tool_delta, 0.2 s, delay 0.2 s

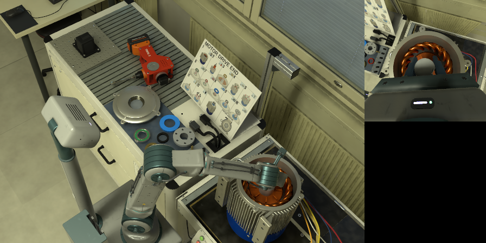R 358 1434 813, 28 82 49, 87 -1 -49, 39. Base. Camera 1798, 1 81 59, 100 -2 0

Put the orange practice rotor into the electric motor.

R500499499500500500521 B500500500
